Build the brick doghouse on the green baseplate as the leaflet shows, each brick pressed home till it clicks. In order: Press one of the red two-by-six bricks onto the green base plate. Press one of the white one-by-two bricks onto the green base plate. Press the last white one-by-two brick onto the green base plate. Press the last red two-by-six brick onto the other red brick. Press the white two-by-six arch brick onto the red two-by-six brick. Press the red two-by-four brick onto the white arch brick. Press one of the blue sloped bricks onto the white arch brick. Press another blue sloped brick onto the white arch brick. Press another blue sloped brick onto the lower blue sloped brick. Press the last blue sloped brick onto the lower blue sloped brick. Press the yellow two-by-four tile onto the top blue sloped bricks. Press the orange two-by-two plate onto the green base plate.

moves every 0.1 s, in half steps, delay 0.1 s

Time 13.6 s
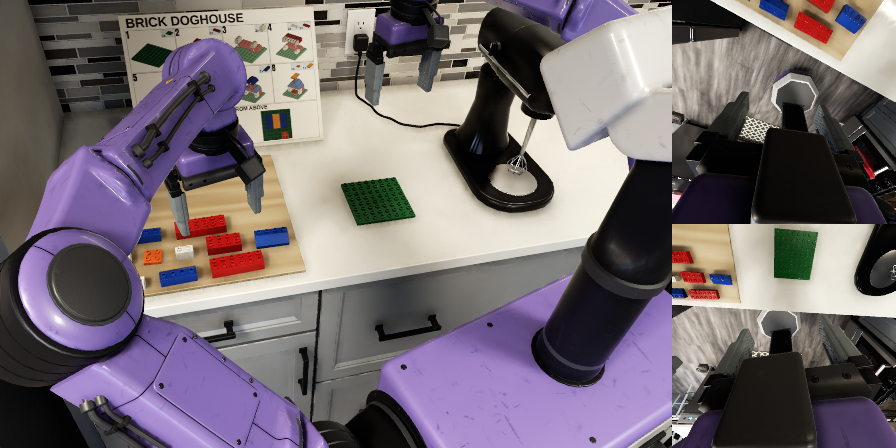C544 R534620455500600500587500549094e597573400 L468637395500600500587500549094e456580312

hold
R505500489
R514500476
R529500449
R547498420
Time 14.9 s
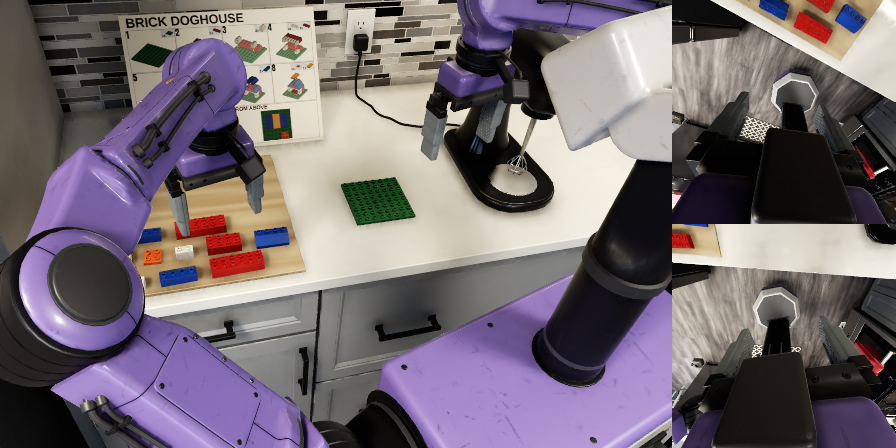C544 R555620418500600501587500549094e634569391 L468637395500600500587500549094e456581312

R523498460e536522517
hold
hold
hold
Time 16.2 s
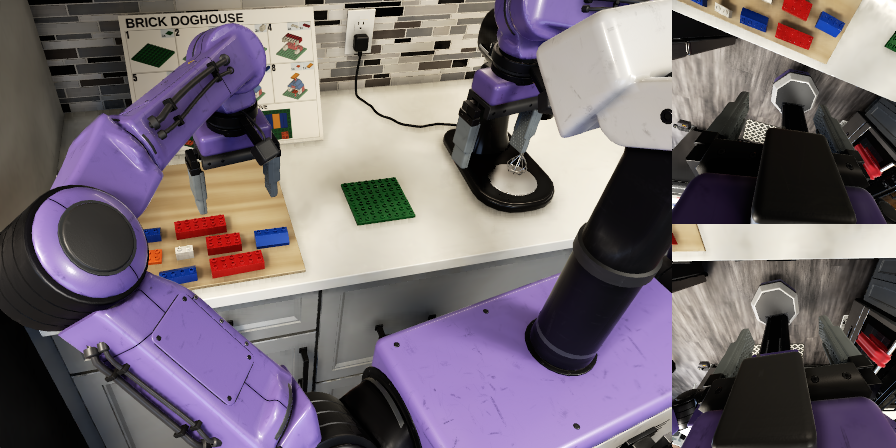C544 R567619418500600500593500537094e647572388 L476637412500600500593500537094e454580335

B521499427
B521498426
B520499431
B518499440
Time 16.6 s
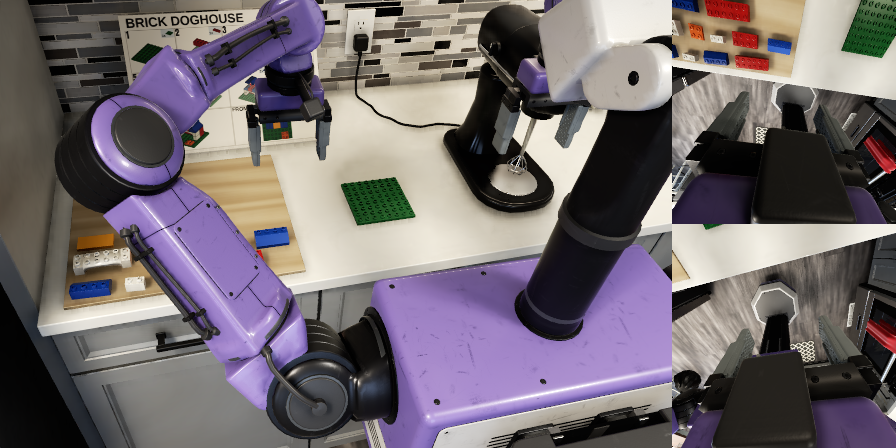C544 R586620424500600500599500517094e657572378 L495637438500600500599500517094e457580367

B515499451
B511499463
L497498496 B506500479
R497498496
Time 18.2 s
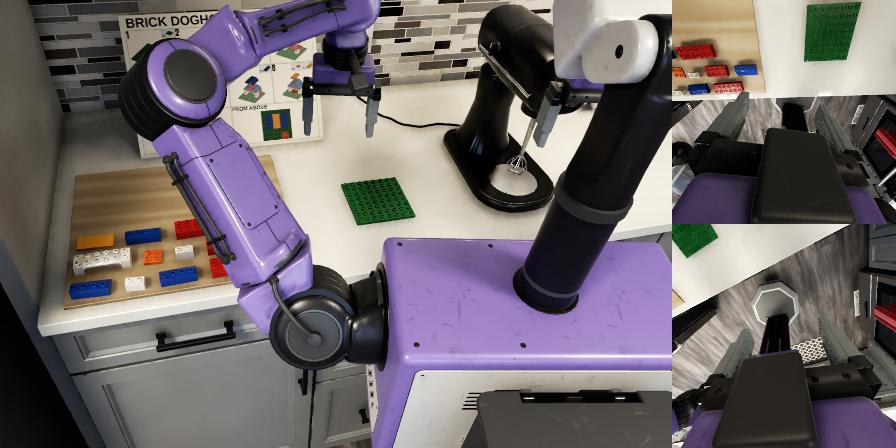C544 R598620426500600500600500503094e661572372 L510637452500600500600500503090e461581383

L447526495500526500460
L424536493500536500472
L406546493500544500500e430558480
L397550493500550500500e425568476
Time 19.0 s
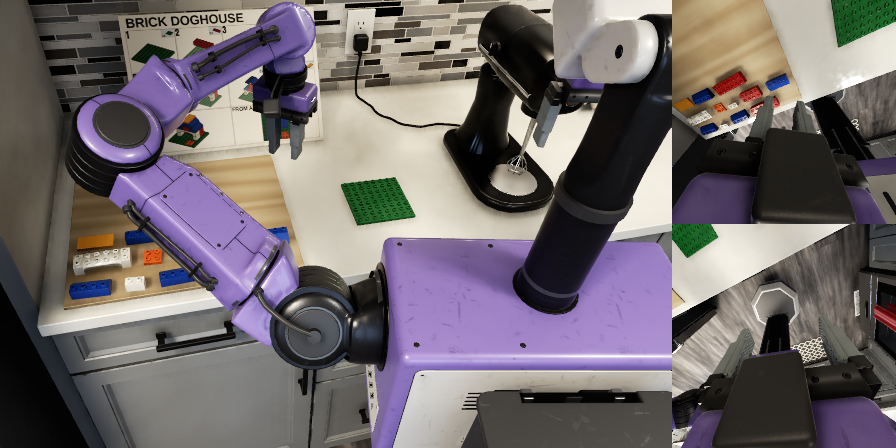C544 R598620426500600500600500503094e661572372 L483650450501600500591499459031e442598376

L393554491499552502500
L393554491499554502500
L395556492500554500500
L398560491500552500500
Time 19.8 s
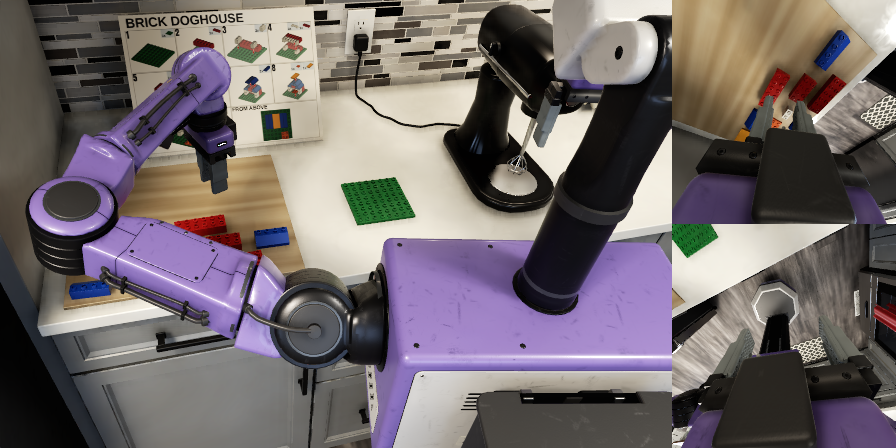C544 R598620426500600500600500503094e661572372 L452670448501600500554499416031e432618366

L460594496502546501500
L475584497500540500500
L487566498500530500500
L494546499502522501500
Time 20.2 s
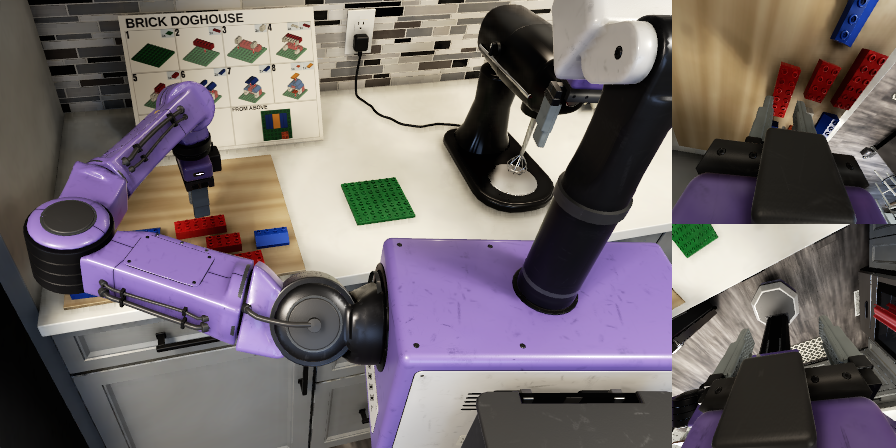C544 R598620426500600500600500503094e661572372 L447684447500600499534499406031e431622365

L498528499502514501500
hold
hold
hold
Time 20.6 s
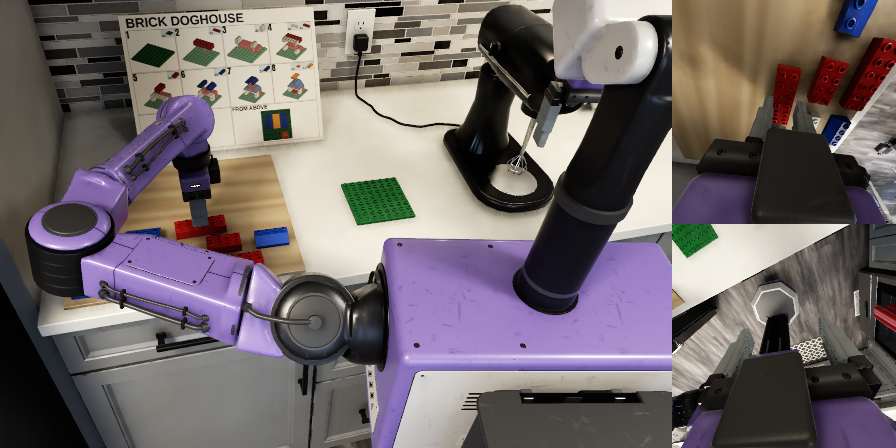C544 R598620426500600500600500503094e661572372 L447687447500600500528500404031e431623365

hold
L499504502
L499510502
L499516502
L500520500
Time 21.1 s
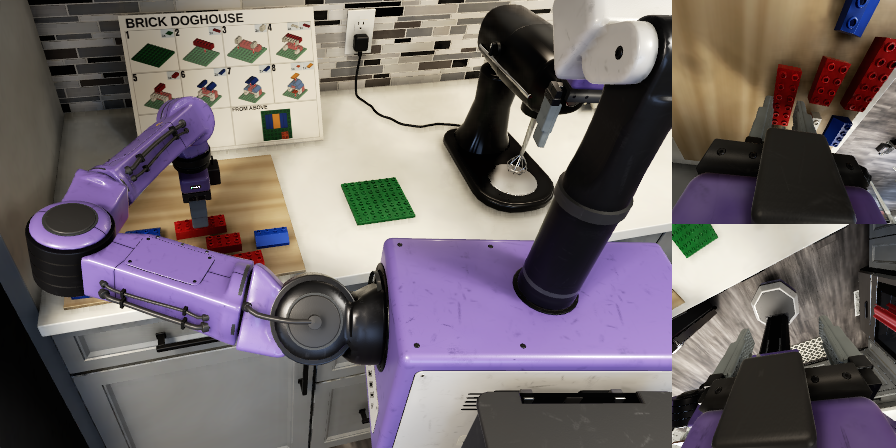C544 R598620426500600500600500503094e661572372 L447689447500600500528500404031e431623365

L500518500
L500514500
hold
hold
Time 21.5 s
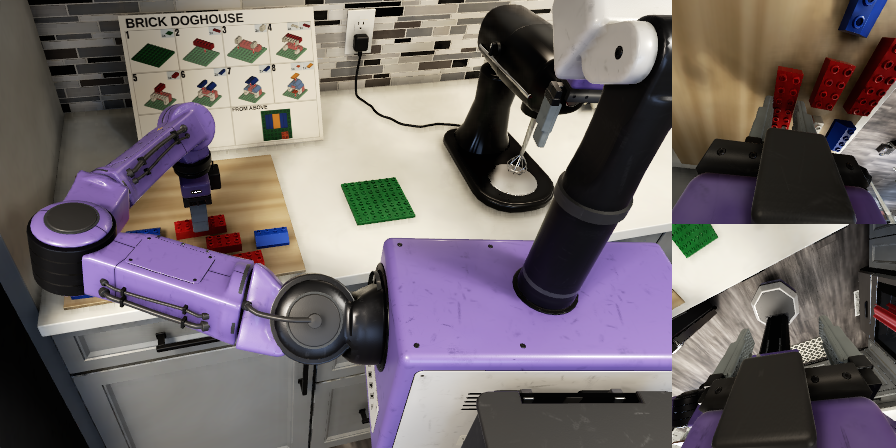C544 R598620426500600500600500503094e661572372 L447691447500600500528500404031e431624366

hold
hold
L500500500500500500470
hold
hold
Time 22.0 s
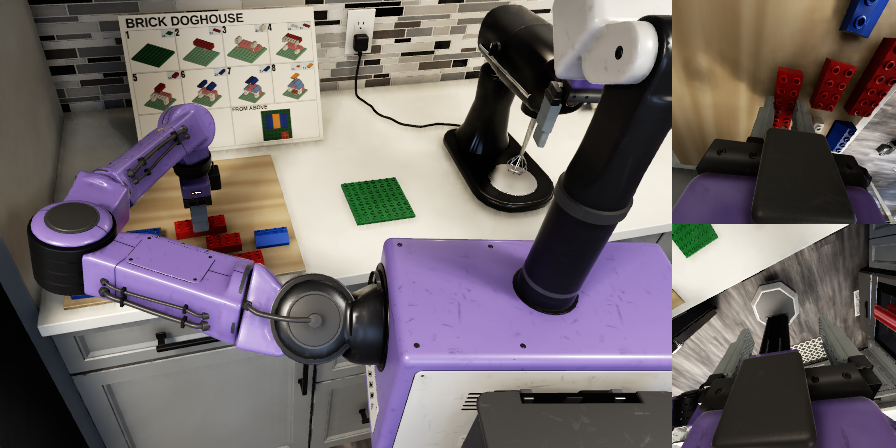C544 R598620426500600500600500503094e661572372 L447691447500600500528500404025e431624366

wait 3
L501492498
L501478498
L512458503
L530438512
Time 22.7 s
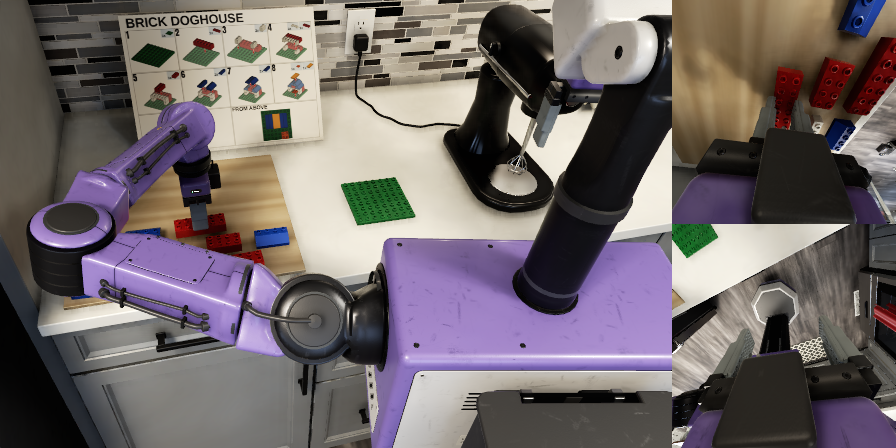C544 R598620426500600500600500503094e661572372 L447689447500600500528500404025e431623365

L559436526e514466536
L588452538e524456558
L612472549e535450576
L625488553e545448588
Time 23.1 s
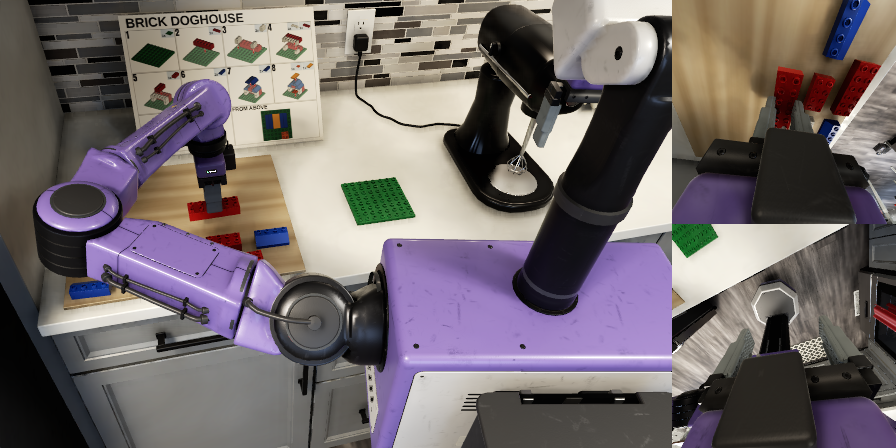C544 R598620426500600500600500503094e661572372 L458680452500600500528500404025e434617373

L631498556e552452591
L633502556501502498500e560458593
L633504556e567464592
L633506556e572472590
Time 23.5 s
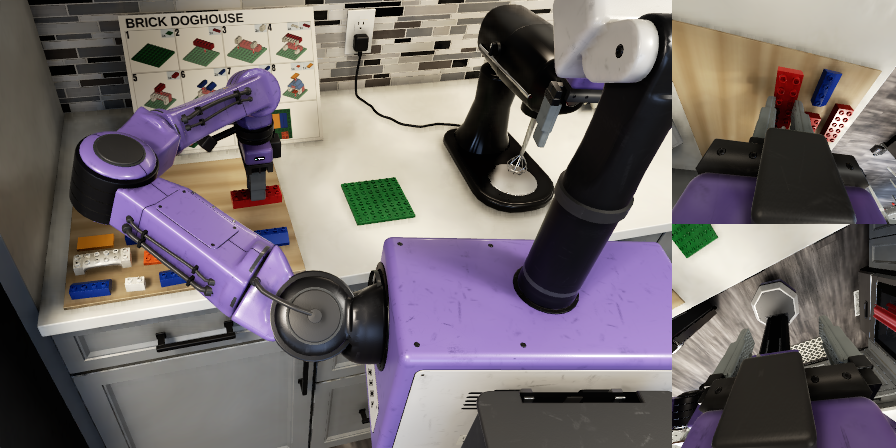C544 R598620426500600500600500503094e661571372 L478680461499600499527500404025e442610387

L633506556501502498500e580478589
L633506556e585484587
L633506556e591490583
L633506556e596496579
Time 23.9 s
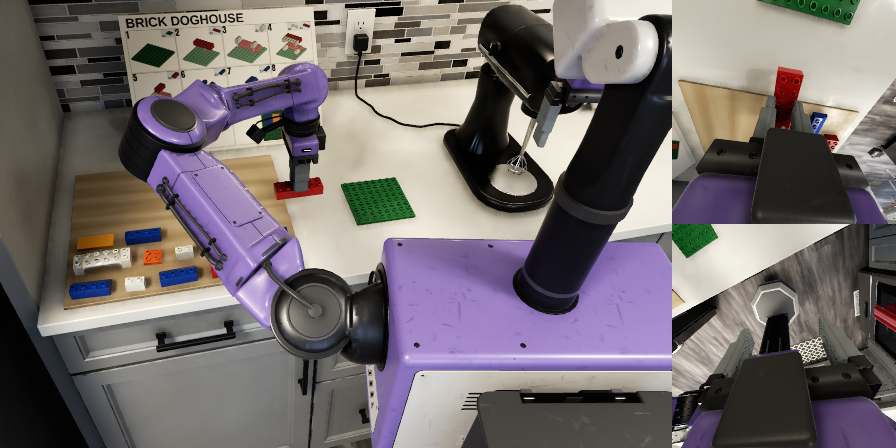C544 R598620426500600500600500503094e661571372 L498681470500600499527499404025e455606401

L633508556e602504575
L633510556503502499500e607510569
L625516553e609518565
L616520550e603522553
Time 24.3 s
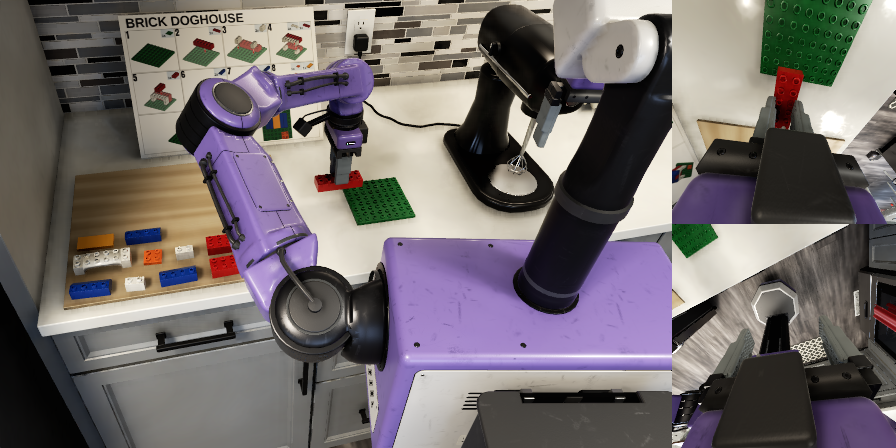C544 R598620426500600500600500503094e661572372 L519683478500600499526499403025e472607412

L596526541e588528544
L571532532
L545532521
L523528513
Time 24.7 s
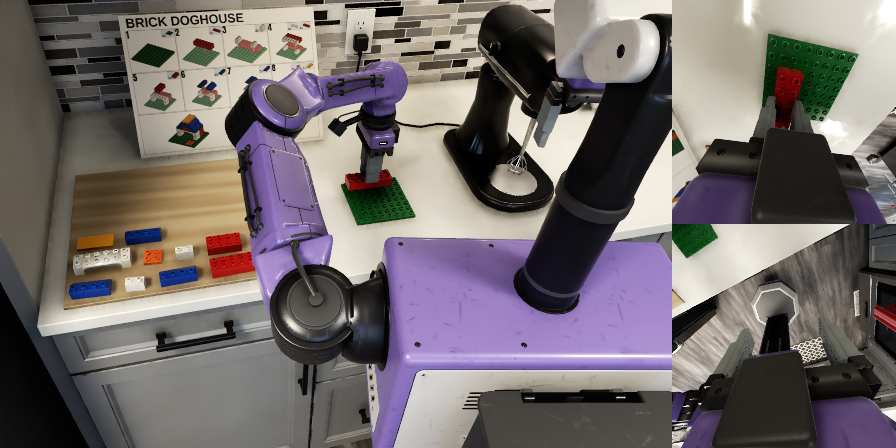C544 R598620426500600500600500503094e661571372 L532687484500600499526499403025e484612418

L508524506
L504518502
L500514500
L500508500
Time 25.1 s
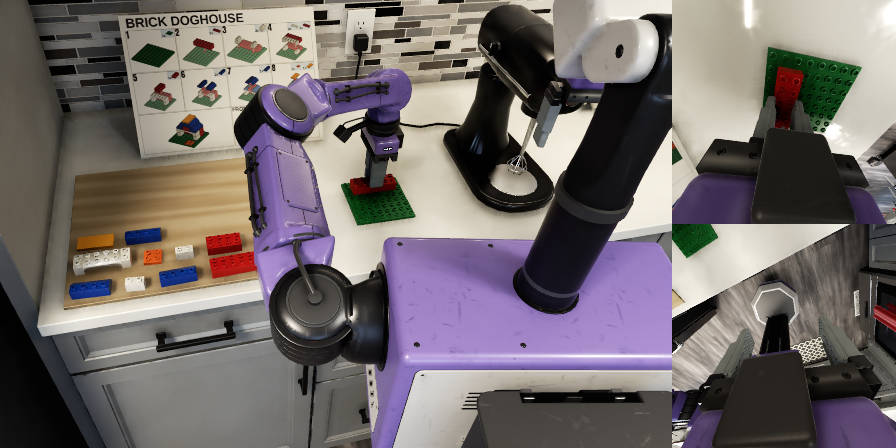C544 R598620426500600500600500503094e661571372 L533691484500600500526500403025e485613419

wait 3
L502504501500502500500
L505504503
hold
L504506500
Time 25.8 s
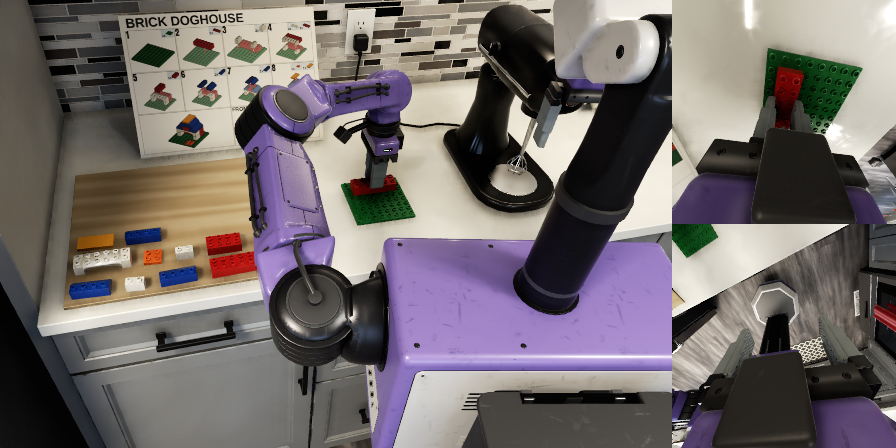C544 R598620426500600500600500503094e661571372 L533691485500600500525500403025e486614419

L502514501
L500526500
L498530499
L498534499
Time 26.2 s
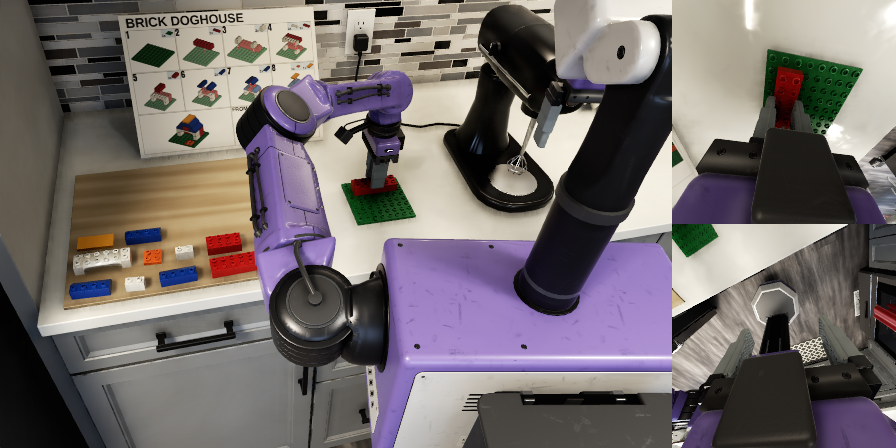C544 R598619425500600500600500503094e661571372 L534691485500600501525501403025e486614419

L498536499
L498538499
L498540499
L498540499
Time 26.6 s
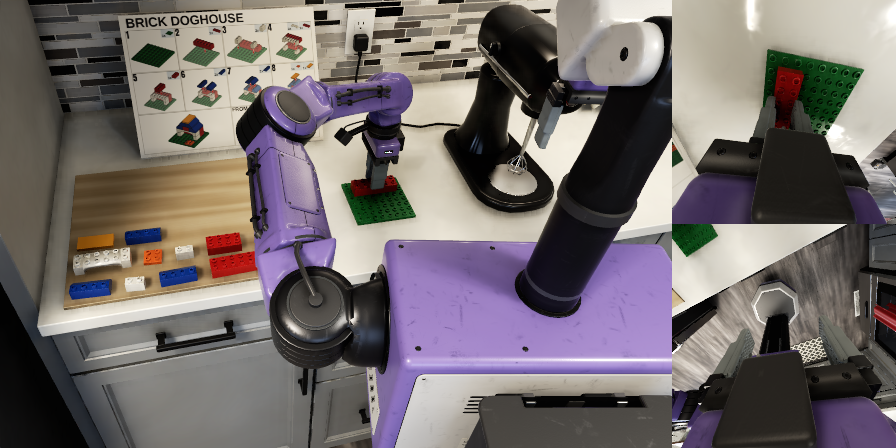C544 R598619425500600500600500503094e661571372 L534692485500600502525502403025e486614419

L498540499
hold
L498542499
L498538499
L498522499
L498506499
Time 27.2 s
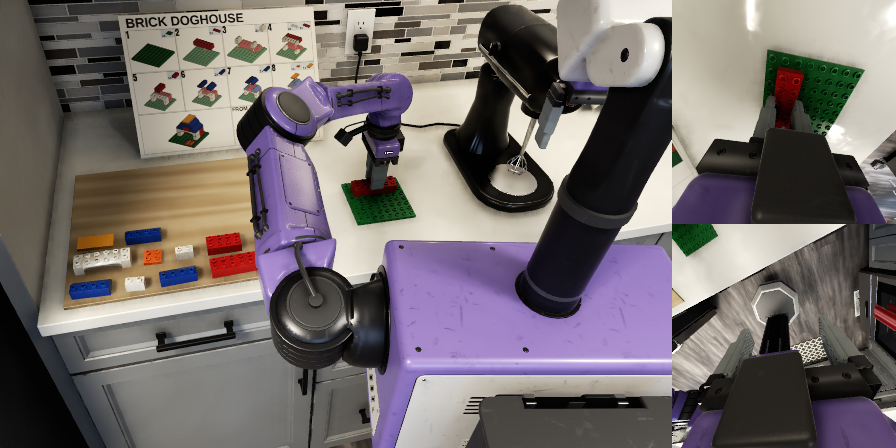C544 R598619425500600500600500503094e661571372 L534692485500600502525502403025e486614419

L498504499
L498502499
hold
hold
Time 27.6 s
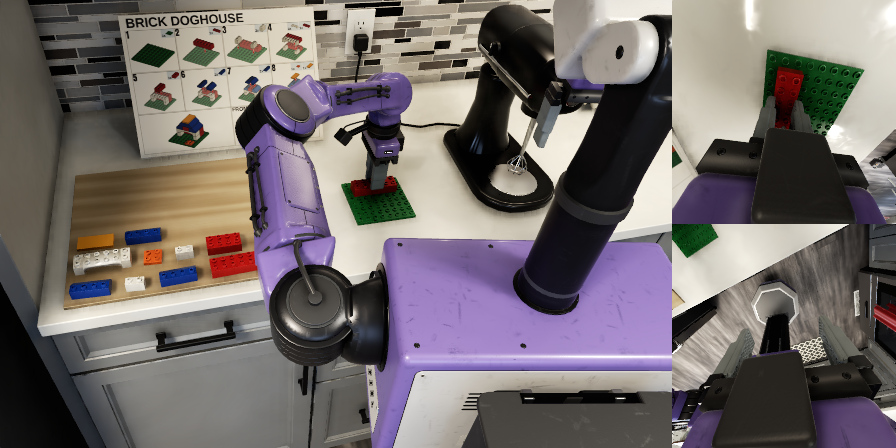C544 R598620426500600500600500503094e661572372 L534692485500600501525501403025e486613419

hold
L498502499497500501512
L498498499
L496486498e496498498
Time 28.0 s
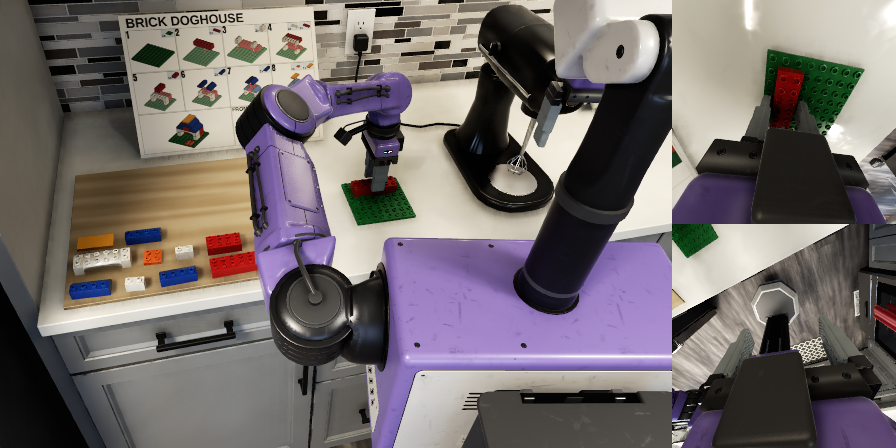C544 R598620426500600500600500503094e661571372 L533692484500600500525500403037e486614419

L489470495e484488492
L464460478e456476481
L435456460e426464465
L408464443e400462450
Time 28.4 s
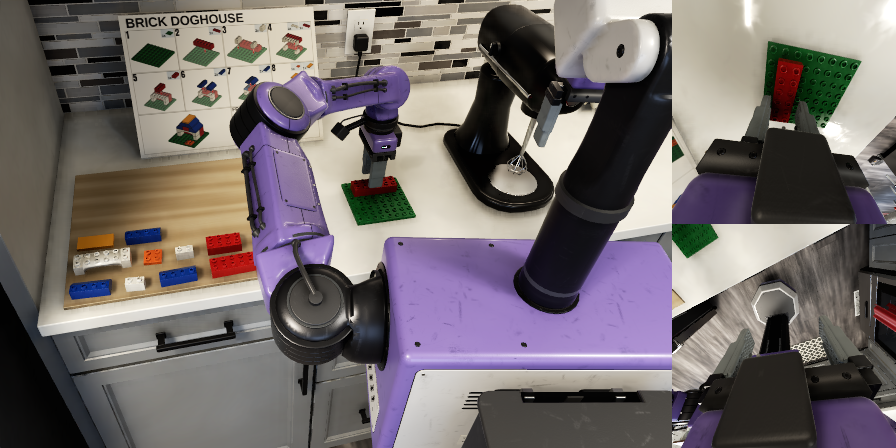C544 R598620426500600500600500503094e661572372 L529687482500600500525500403037e481611417

L388472433e388466438
L380482427e385476430
L379490425498498499500e388486423
L379494425e390496415
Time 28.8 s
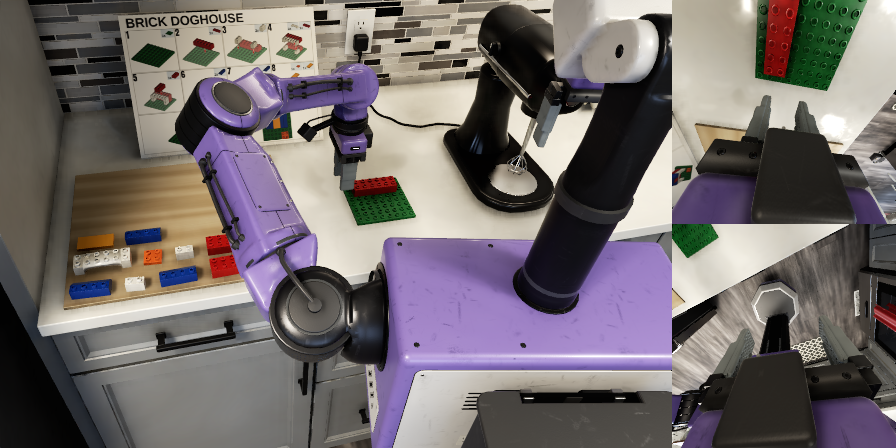C544 R598620426500600500600500503094e661571372 L511683472500600501525501403037e463606407

L379498425e396506411
L377498424e402514407
L377500424497498501500e408522401
L377498424
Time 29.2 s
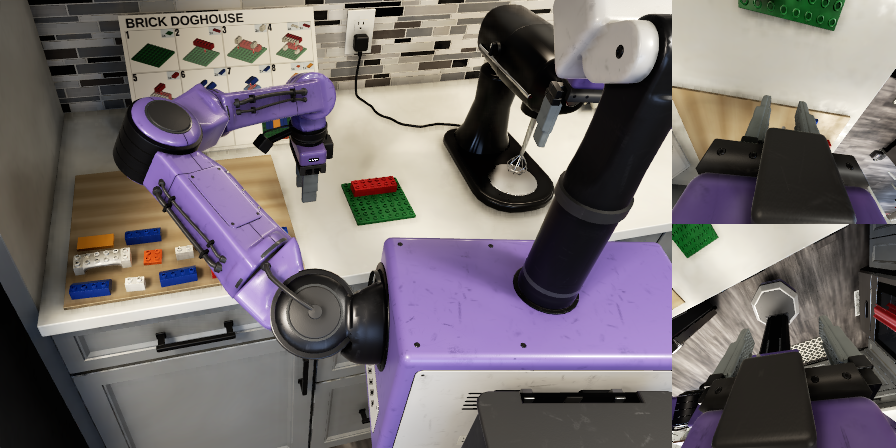C544 R598620426500600500600500503094e661572372 L495682462501600501526500403037e451607396

L377500424
L377500424
L377500424
L377500424
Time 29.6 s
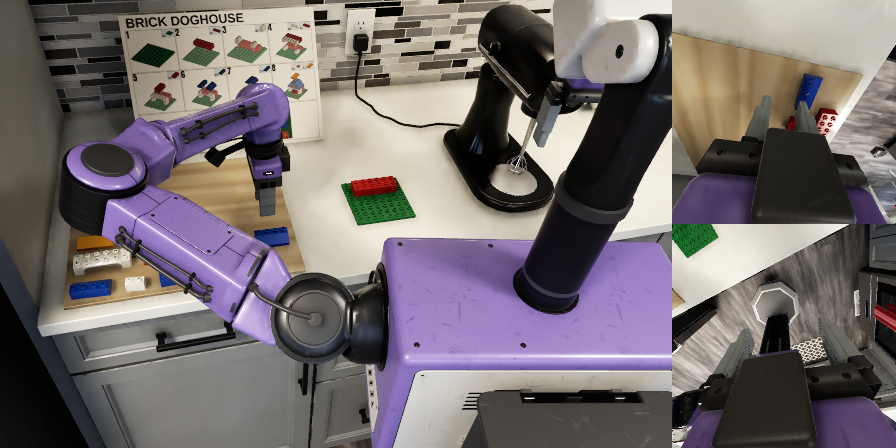C544 R598620426500600500600500503094e661572372 L473682449500600500527500404037e435614375

L379502425499498502500
L380506425
L384512427
L398518436
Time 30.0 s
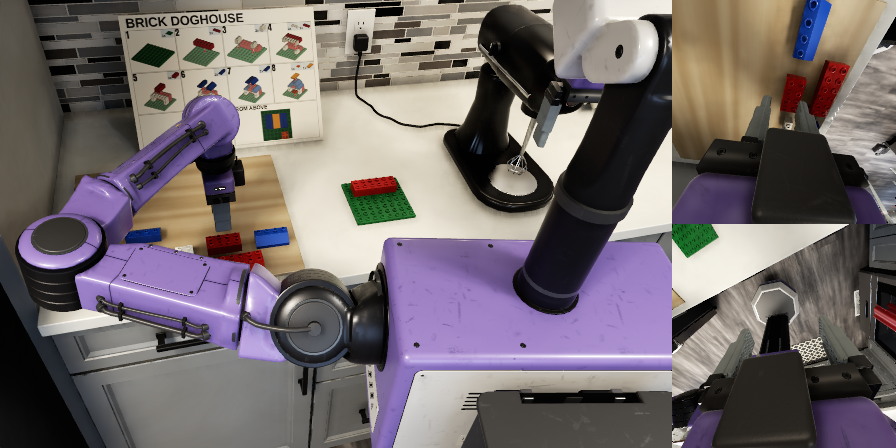C544 R598620426500600500600500503094e661572372 L454682437500600501528501404037e429629357

L413522445
L437526461
L458524476
L477518487
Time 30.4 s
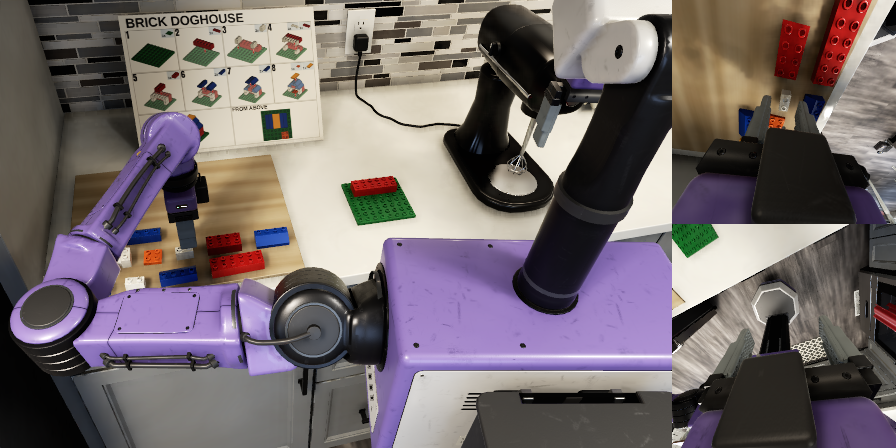C544 R598620426500600500600500503094e661572372 L443686430500600501528500404037e429641348

hold
hold
hold
hold
L500510500500498500490
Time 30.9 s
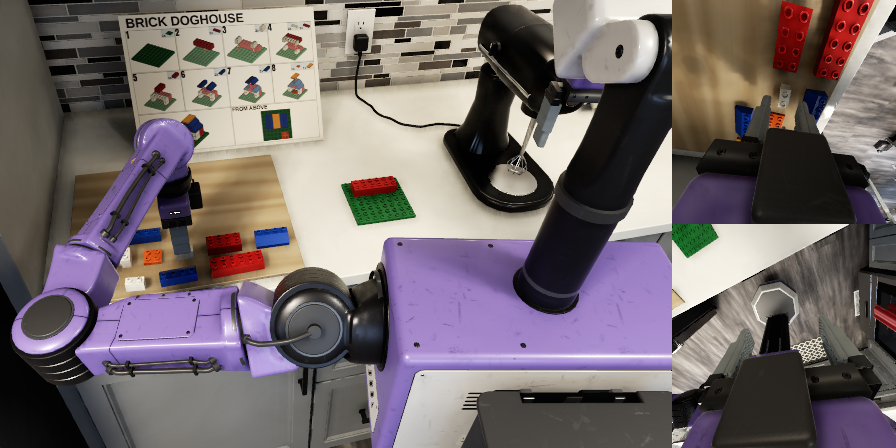C544 R598620426500600500600500503094e661571372 L441687430500600500528500404037e429642347

L500520500
L501530498
L500534500
L500532500
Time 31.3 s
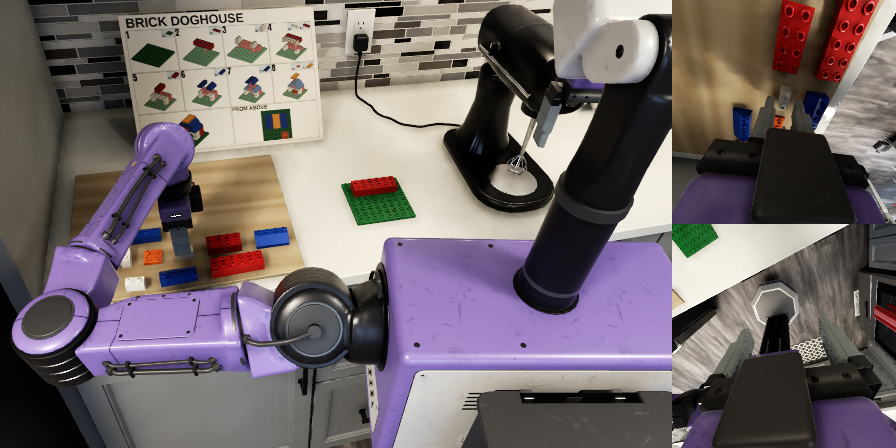C544 R598620426500600500600500503094e661571372 L441690430500600500528500404027e429643347

L500524500
L500514500
hold
hold
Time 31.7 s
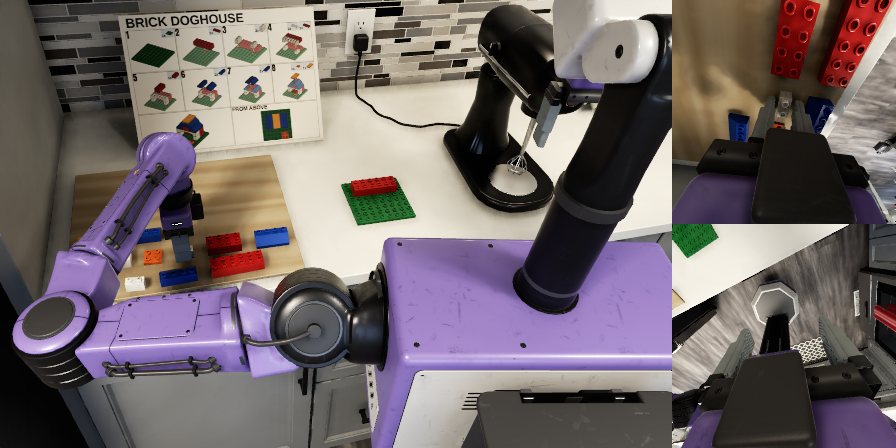C544 R598620426500600500600500503094e661571372 L441694430500600500528500404027e429643347

L501502498
hold
hold
L500500500500500500473
hold
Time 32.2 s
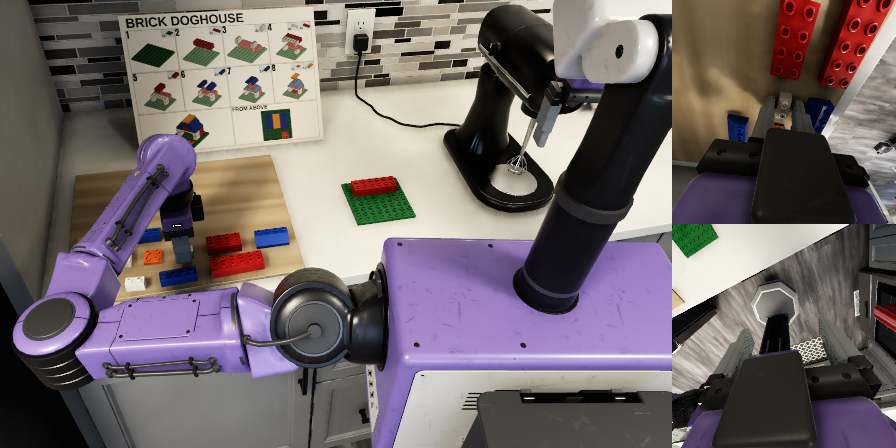C544 R598620426500600500600500503094e661571372 L442694430500600500528500404027e429643347

hold
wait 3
L500496500
L500482500
L504464502
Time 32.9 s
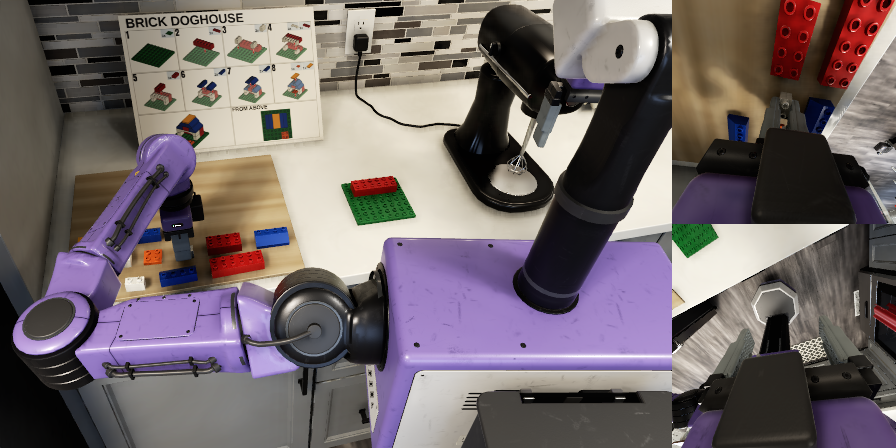C544 R598620426500600500600500503094e661571372 L441694430500600500528500404015e429643347

L523446511500490500500
L548436521498478499500
L579444535498464499500
L602460546500456500500
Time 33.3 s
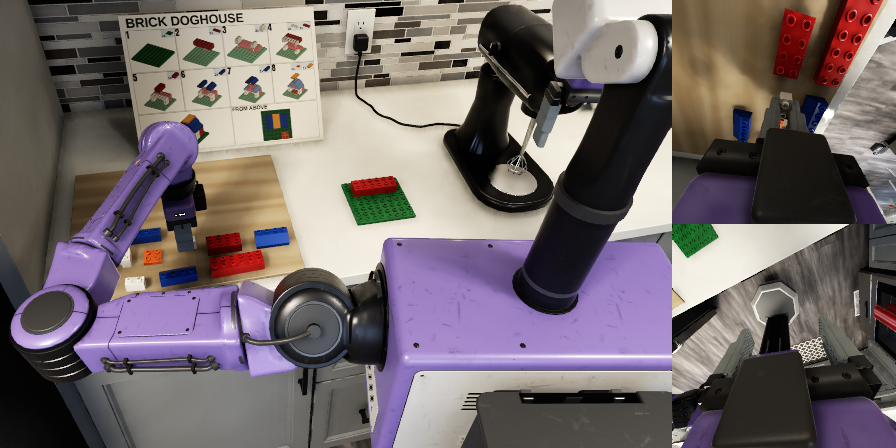C544 R597620426500600500600500503094e661571372 L445686431500600500535500406015e429637351

L616476553500450500500
L624488557501448498500
L625494557501448498500e531402599
L625498557501448498500e541412604
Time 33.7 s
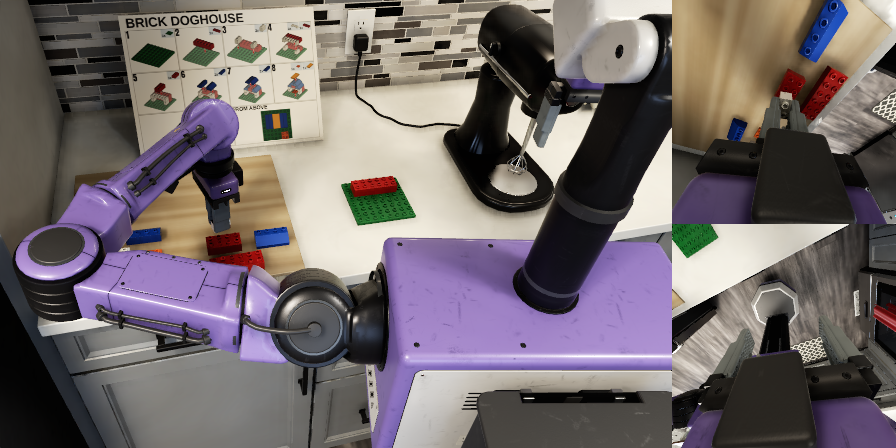C544 R598620426500600500600500503094e661571372 L463682440499600499558500418015e431621365

L627498558501448498500e552420605
L629500559503448499500e563428605
L629500559503448499500e571436602
L629500559503448499500
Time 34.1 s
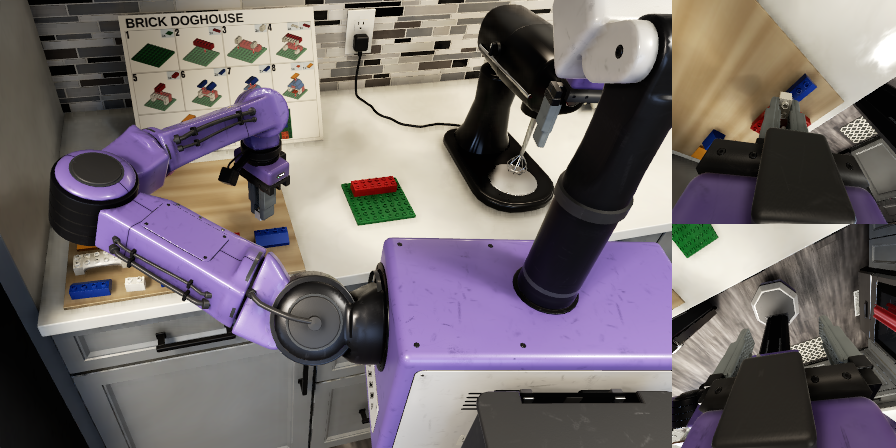C544 R598620426500600500600500503094e661572372 L482682449499600499578500437015e440608382

L627500558501448498500
L627500558501448498500
L627500558501448498500e601468586
L628500561503448499500e605476581
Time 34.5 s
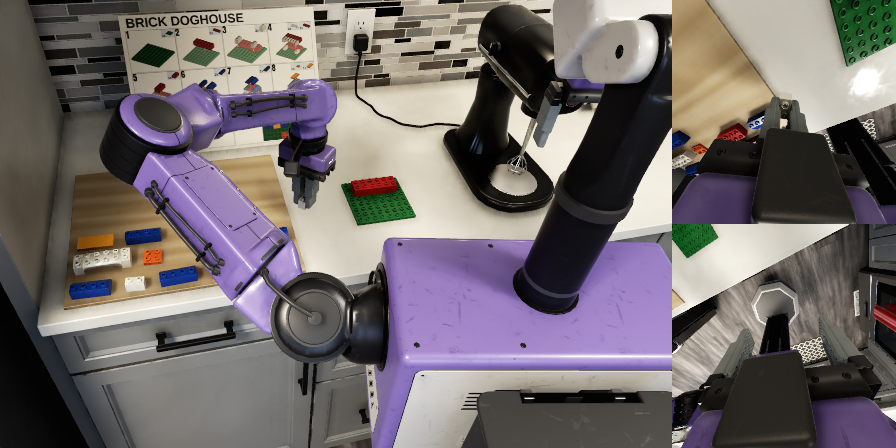C544 R598620426500600500600500503094e661572372 L502682458499600498592500462015e455601397

L629500559503448499500e611484575
L628502561503448499500e616490568
L627504558503448499500e618500563
L627506558503448499500
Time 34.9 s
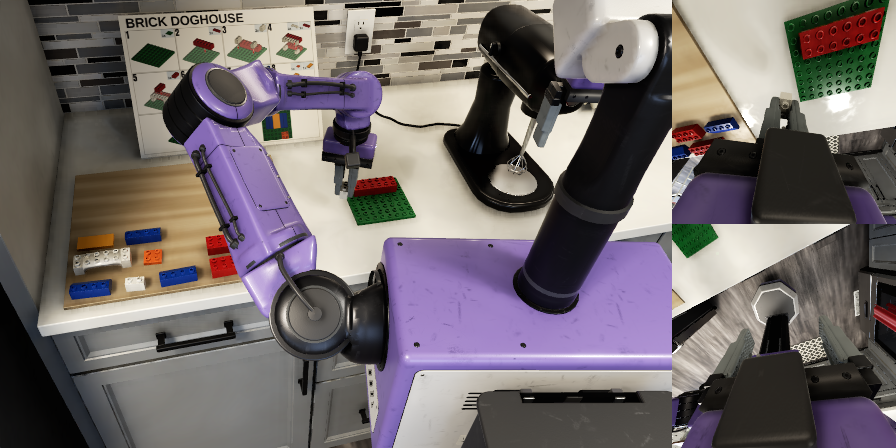C544 R598620426500600500600500503094e661572372 L521682467499600499599501489015e473599408

L620512555503450499500
L608518552503454499500
L585524540503462499500
L561528529503472499500
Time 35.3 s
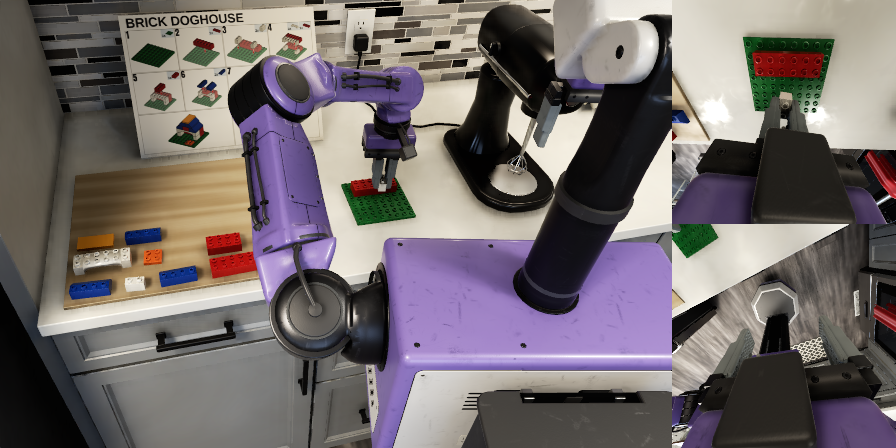C544 R598620426500600500600500503094e661572372 L538684474499600499599501512015e487600414

L535532519501482498500
L517534510
L505532504e502522510
L501530503
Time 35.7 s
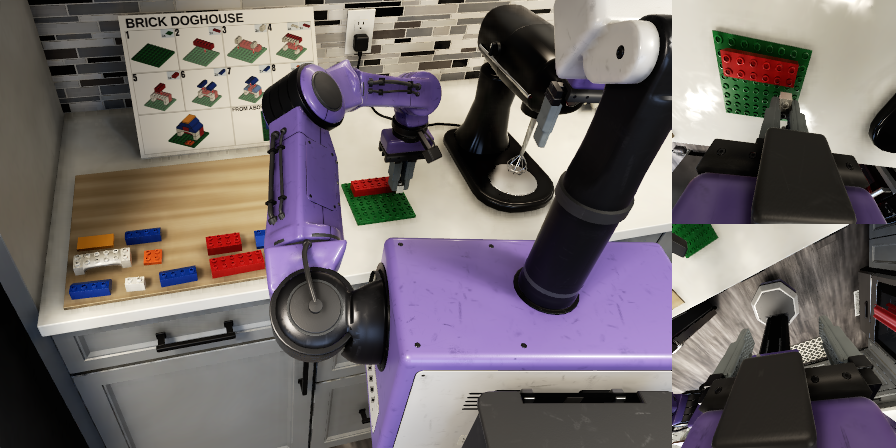C544 R598620426500600500600500503094e661572372 L546689478500600499597500525015e496605418

L500524500
L500518500
L500514500
L500510500
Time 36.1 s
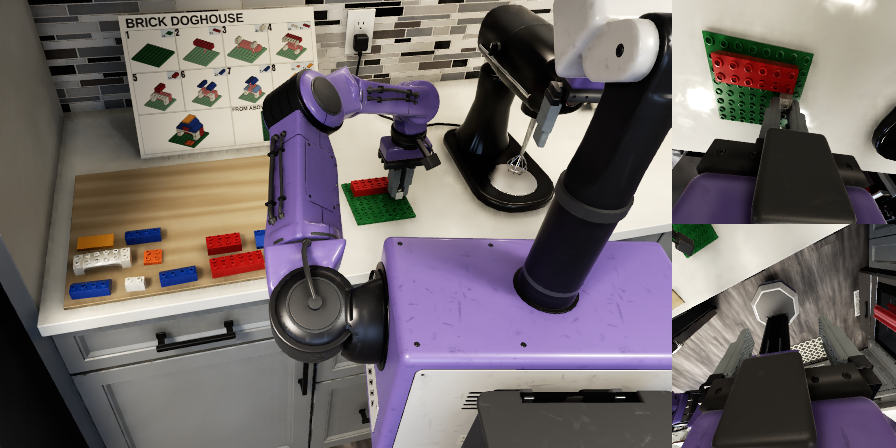C544 R598620426500600500600500503094e661571372 L546693478500600499597500525015e496607419

L500508500
hold
hold
hold
L498504504500500500500
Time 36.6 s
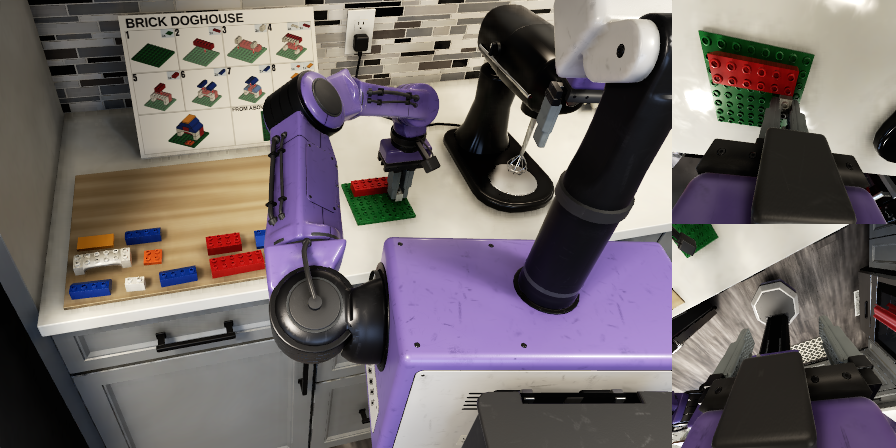C544 R598620426500600500600500503094e661571372 L546694478500600499597500525015e496607419

L497504507
L496504509
hold
L498508504
L500512500
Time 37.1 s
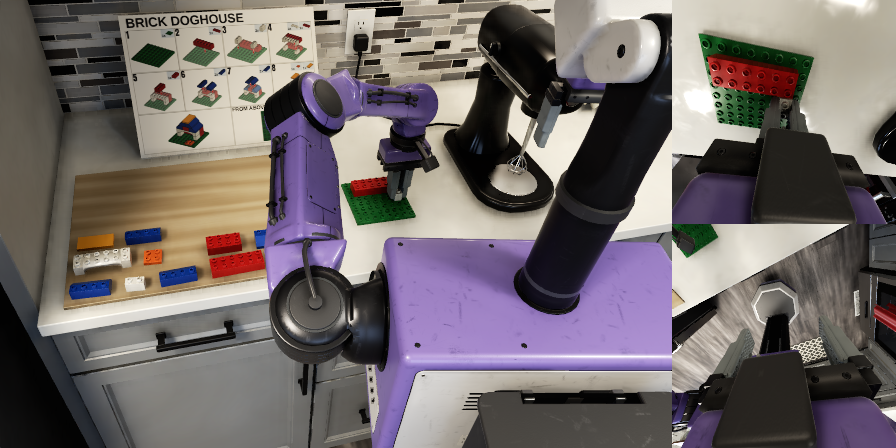C544 R598620426500600500600500503094e661571372 L545694479500600499597500525015e496608419

L499516497
L499518497
hold
L499512497
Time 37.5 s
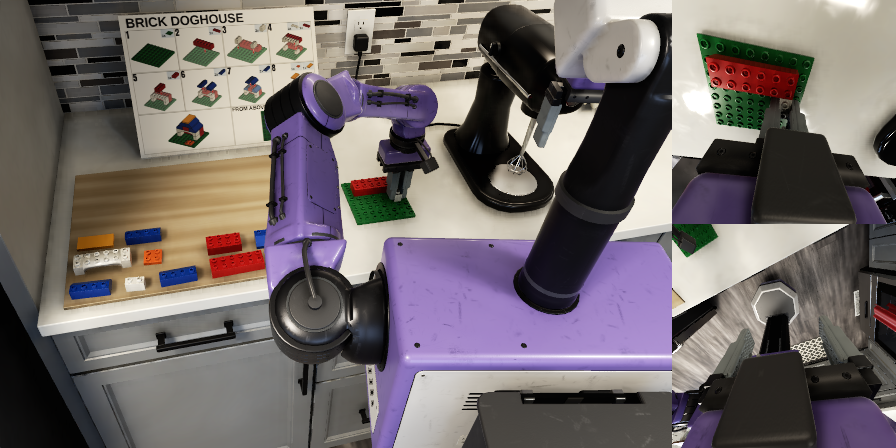C544 R598620426500600500600500503094e661571372 L545695479500600500597500525015e496608419

L499508497
L499502497
hold
hold
hold
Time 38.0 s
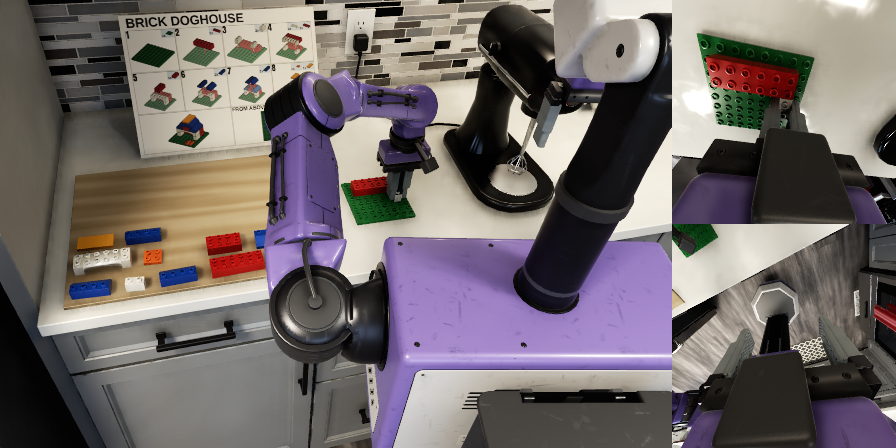C544 R598620426500600500600500503094e661571372 L545695479500600500597500525015e496608419

L501500498500500500512
L501496498
L500482500
L495462497500498500500
L467448482500488500500
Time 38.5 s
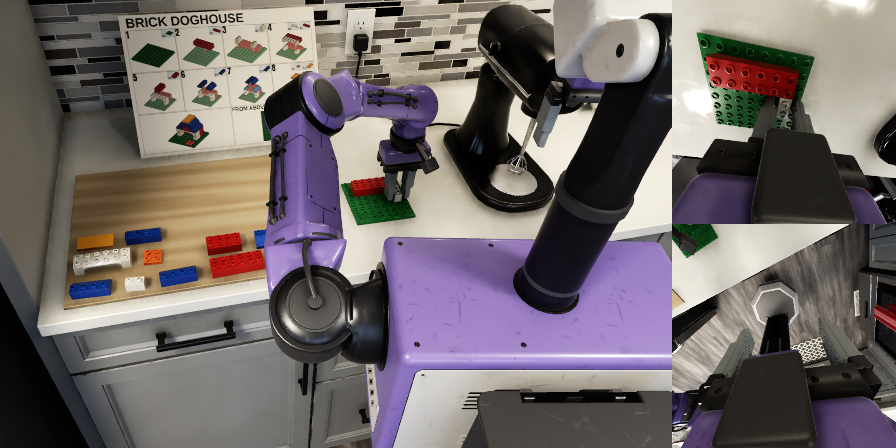C544 R598620426500600500600500503094e661571372 L545693479500600500597500525027e496606418

L436444463500474500500e437444465
L402452445500462500500e412436452
L383464433498456499500e400438441
L371476426498454499500e398442431
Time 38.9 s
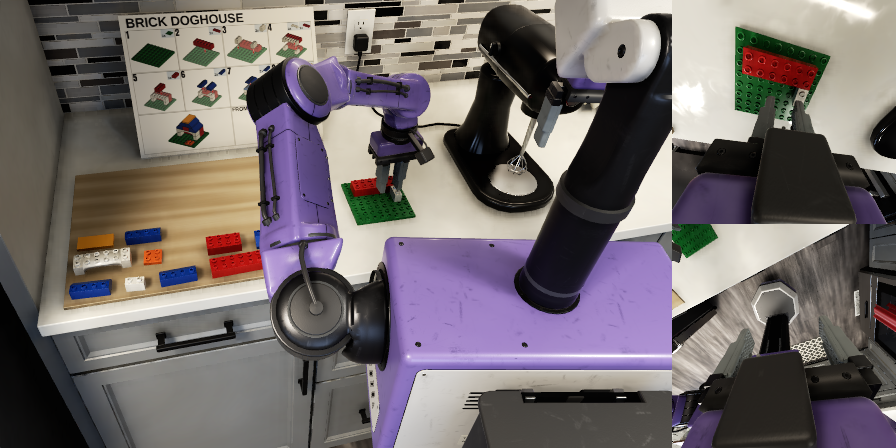C544 R598620426500600500600500503094e661572372 L536686473500600501593500538027e484597412

L369486422497454501500e398450425
L369492422497454501500e401460420
L369494422497452501500e405468415
L367496421497452501500e410474411
